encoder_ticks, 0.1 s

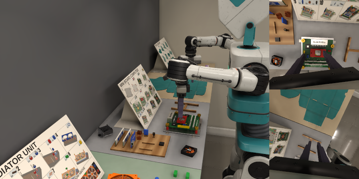R joints 98 71 -88 122 -83 97 128, 370 -310 168, 0 0 -100, -97 -23 0, 26. L joints 101 18 -105 109 96 -75 -80, 377 22 96, 1 -2 -100, 19 -98 2, 80. Torso joints 399. Base. Camera 193 1304 722, 31 -88 -36, -95 -32 -3
3159,2861,1046,3434,1104,3146,3500,26,3194,2252,858,3284,3136,1194,1136,80,399,0,0,2048

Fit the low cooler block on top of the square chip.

3159,2861,1046,3434,1104,3146,3500,26,3225,2314,843,3319,3142,1204,1338,80,400,0,0,2048
